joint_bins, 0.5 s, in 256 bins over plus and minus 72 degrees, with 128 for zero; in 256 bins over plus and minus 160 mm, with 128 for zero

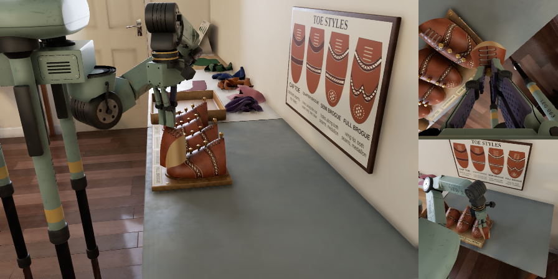R joints -41 105 46 135 47 106 -62, 426 -127 1010, 0 -1 -100, -71 -70 0, 9. Torso joints 594. Base. Camera 405 -995 1312, 13 91 -39, 99 -15 -1

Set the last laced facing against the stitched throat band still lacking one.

97 125 123 116 128 143 242 0 129 128 128 128
